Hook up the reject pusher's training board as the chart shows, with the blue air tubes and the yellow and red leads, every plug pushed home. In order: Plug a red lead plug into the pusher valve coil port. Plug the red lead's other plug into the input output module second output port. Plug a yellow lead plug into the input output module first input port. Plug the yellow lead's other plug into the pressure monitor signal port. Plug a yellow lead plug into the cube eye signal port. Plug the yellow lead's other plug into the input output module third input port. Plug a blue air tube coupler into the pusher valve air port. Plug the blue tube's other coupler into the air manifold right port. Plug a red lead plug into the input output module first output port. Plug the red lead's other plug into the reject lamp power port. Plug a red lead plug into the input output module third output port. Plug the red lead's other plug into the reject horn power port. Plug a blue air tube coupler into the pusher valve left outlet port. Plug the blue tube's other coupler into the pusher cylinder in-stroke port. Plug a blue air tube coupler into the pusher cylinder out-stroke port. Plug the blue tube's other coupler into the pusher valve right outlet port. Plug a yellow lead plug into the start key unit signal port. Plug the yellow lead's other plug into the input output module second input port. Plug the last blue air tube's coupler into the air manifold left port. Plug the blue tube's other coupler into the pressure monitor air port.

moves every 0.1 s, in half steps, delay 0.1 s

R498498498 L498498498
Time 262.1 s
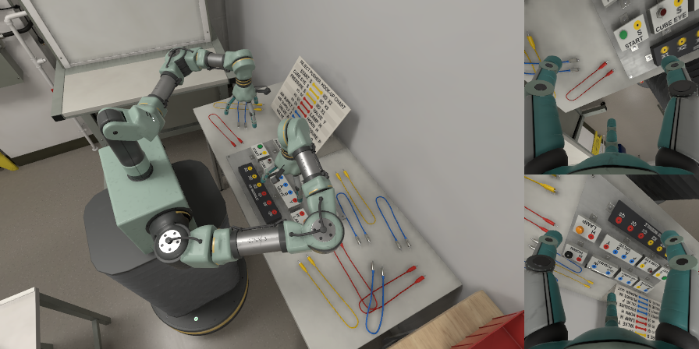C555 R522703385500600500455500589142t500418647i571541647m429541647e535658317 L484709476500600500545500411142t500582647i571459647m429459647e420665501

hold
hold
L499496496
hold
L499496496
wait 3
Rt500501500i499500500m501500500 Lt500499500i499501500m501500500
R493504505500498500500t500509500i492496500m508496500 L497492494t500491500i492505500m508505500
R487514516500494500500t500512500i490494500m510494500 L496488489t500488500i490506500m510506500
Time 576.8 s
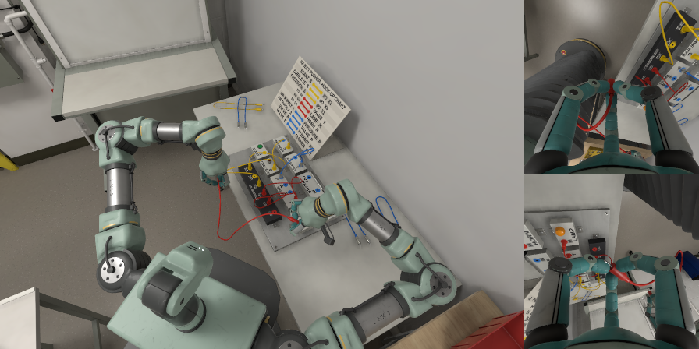C555 R527706347462591516408461504010t500488631i514507631m490506631e596674291 L464699382500600500521500598007t500511646i510494645m490494645e396654388

hold
Rt501502499i488494491
hold
B500501497
B501503487
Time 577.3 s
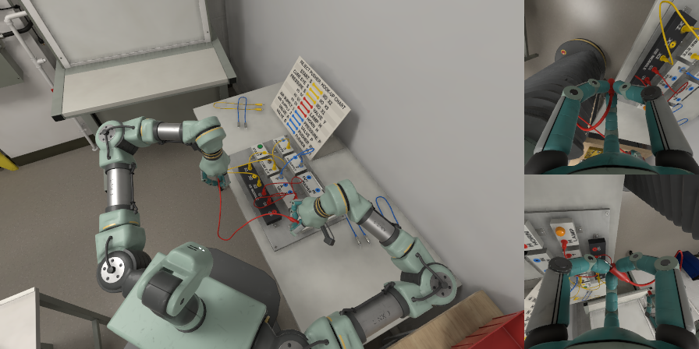C555 R527706347462591516408461504010t500488631i514507631m490506631e596674291 L464699382500600500521500598007t500511646i510494645m490494645e396654388

B503506472
B505509457
B507512444
B508514434
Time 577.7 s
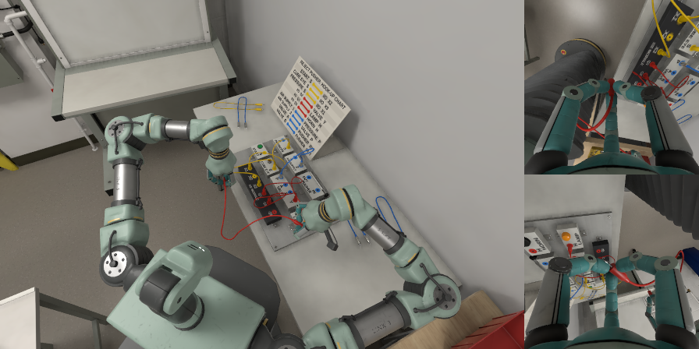C555 R531706344463591519409461510010t500488631i514507630m490506631e596674283 L471699383500600500528500596007t500511646i510494645m490494645e403654394

B509515427
B510516424
Ri489495492 B510516424
B509515428
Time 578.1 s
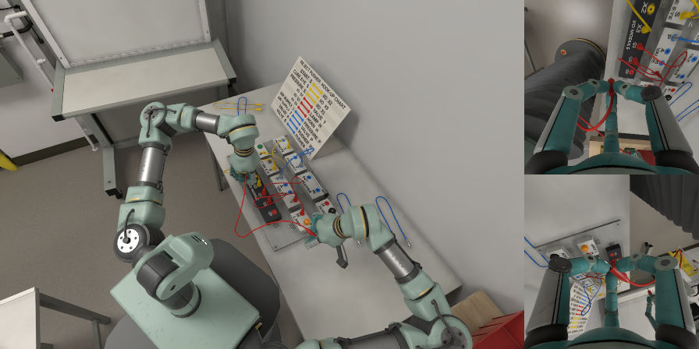C555 R541706335468591525412461528010t500488631i514507630m490506631e593674262 L490699385500600500547501588007t500511646i510494645m490494645e426654409

B507513435
B506511444
B505509457
B504506471
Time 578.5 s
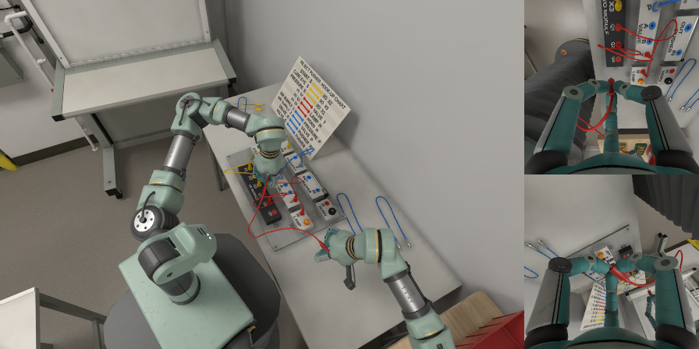C555 R548706324473591531419461545010t500488631i514507630m490506631e585674242 L508699382499600500563501578007t500511646i510494645m490494645e449654418

B502503487
hold
hold
hold
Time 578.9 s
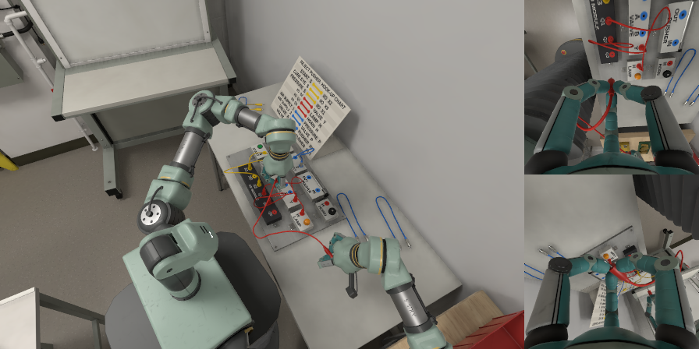C555 R550706320475591533422461549010t500488631i514507630m490506631e583674237 L513699381499600500567501574007t500511646i510494645m490494645e456654420

hold
hold
hold
R498504498 L498510498
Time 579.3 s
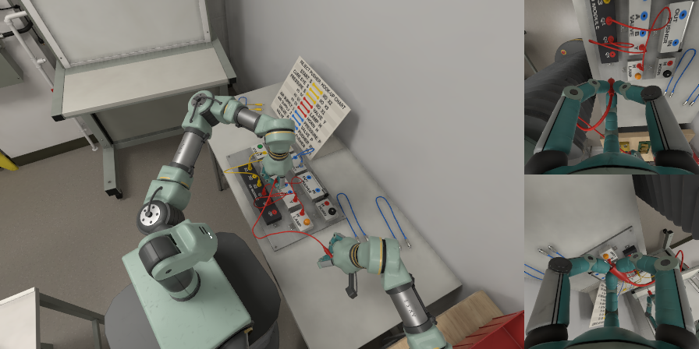C555 R550706320475591533422461549010t500488631i514507630m490506631e583674237 L512699381500600500567500574007t500511646i510494645m490494645e456654420

R498514498 L498526498
R498530498 L498556498
R498546498i489494492m506502497 L500584498
R500562498 L500614500
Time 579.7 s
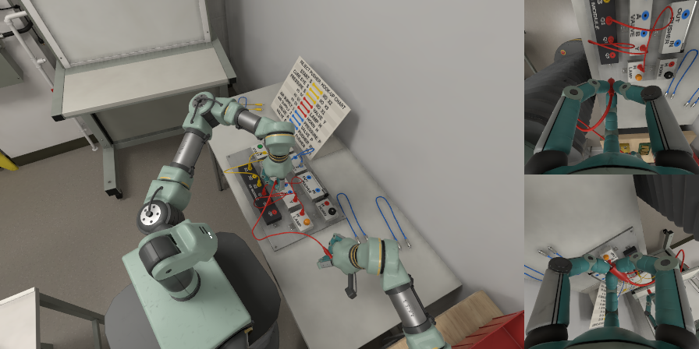C555 R550708320475591533422461549010t500488631i514507630m490506631e583675237 L512703381500600500567500575007t500511646i510494645m490494645e456656421

R500572498 L500630498
R500570498 L500630498
R498560498 L498614498t500486492m518511488
R498540498 L498590498t500487493i483510489m517510489
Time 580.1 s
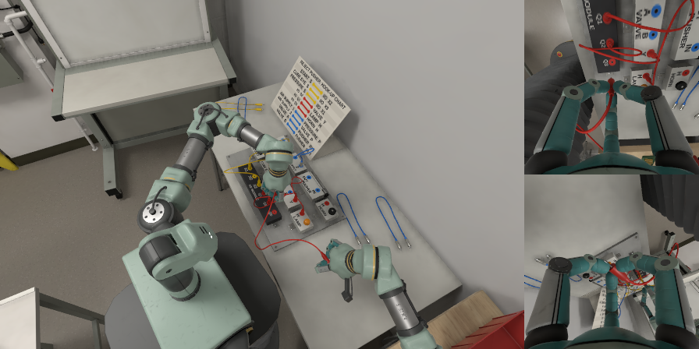C555 R550719320475591532422461549010t500488631i514507630m490506631e582682235 L513723381499600500567501574007t500511646i510494645m490494645e457669423

R498522498 L498566498t500484491i480511486m520512486
L498540498t500486493i483510489m517510489
L498520498
R498498498
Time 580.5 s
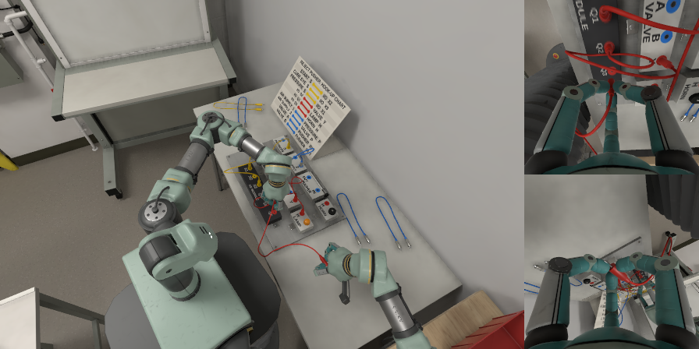C555 R550725320475591532422461549010t500488631i514507630m490506631e582685235 L513736381499600500567501575007t500511646i510494645m490494645e457677423

R498498498
Lt500487493
Li484509490m516510490
Lm516509490
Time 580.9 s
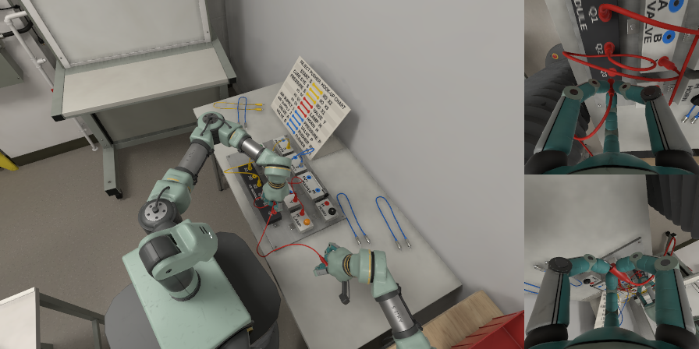C555 R550725320475591533422461549010t500488631i514507630m490506631e582685235 L513737381500600500567500574007t500511646i510494645m490494645e457678423

Lt500488493
hold
L499498494500502498500
L499502480501502496500
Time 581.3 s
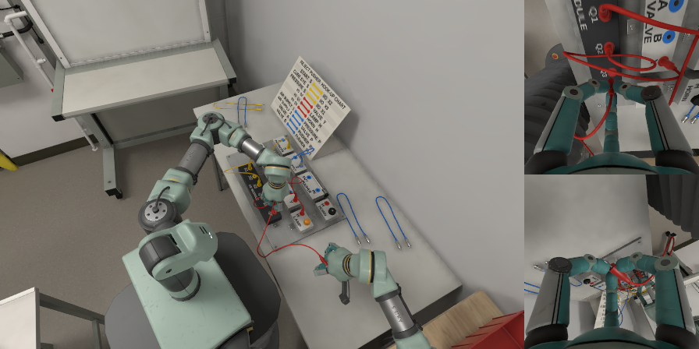C555 R550725320475591533422461549010t500488631i514507630m490506631e582685235 L513737381500600500567500574007t500511646i510494645m490494645e457678423

L497508468t500487493i483510489m517510489
L497516468501500496500
L497520480
L499520494
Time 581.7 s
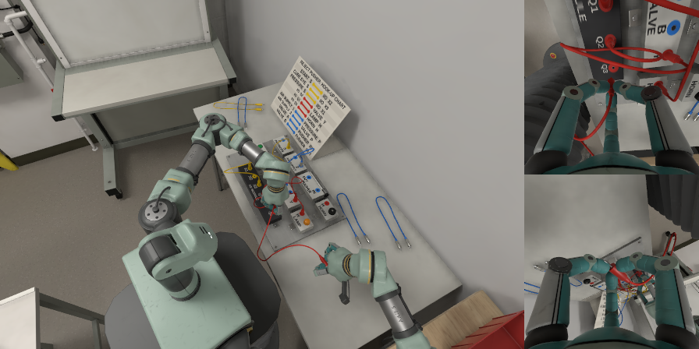C555 R550725320475591533422461549010t500488631i514507630m490506631e582685235 L513739377502600500567499574007t500511646i510494645m490494645e458680423

L499518508
L499512518
L498506527
L499502531
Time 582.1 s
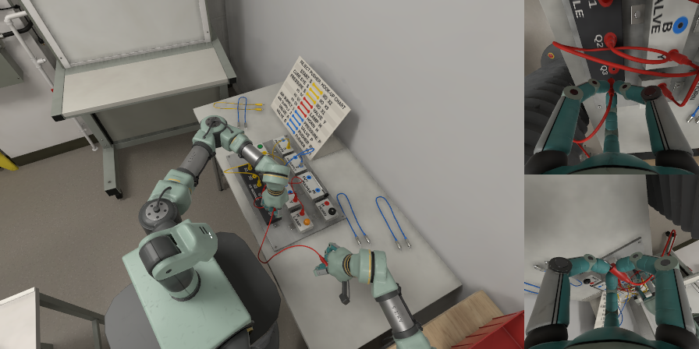C555 R550725320475591533422461549010t500488631i514507630m490506631e582685235 L513742378502600500567498574007t500511646i510494645m490494645e458682423

L499498529
L500498524
hold
L498498498
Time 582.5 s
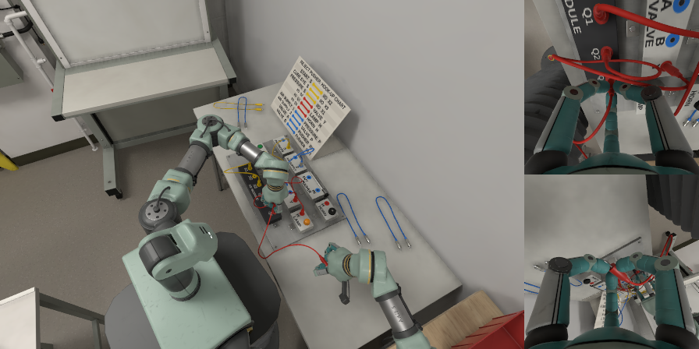C555 R550725320475591533422461549010t500488631i514507630m490506631e582685235 L513742382502600500567498574007t500511646i510494645m490494645e455682424

L498498486502500500500
L497500482
L500504486
L499506492
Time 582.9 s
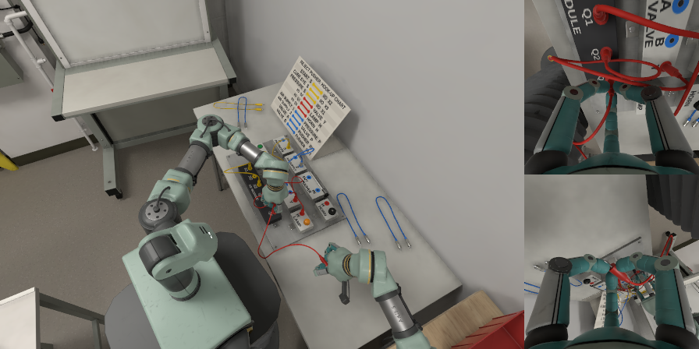C555 R550725320475591533422461549010t500488631i514507630m490506631e582685235 L513743382502600501567498574007t500511646i510494645m490494645e455682423

L499506496
L498506498
L498506500
Lt500485492i481511488m518511488
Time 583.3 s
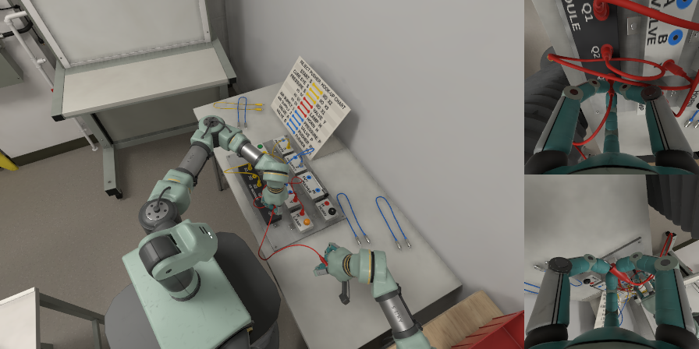C555 R550725320475591533422461549010t500488631i514507630m490506631e582685235 L513744381502600501567498574007t500511646i510494645m490494645e456682423

L498504500t500483490i479512485m521512485
Lt500481489i476514483m523514483
hold
Lt500481488i476514482m523514482
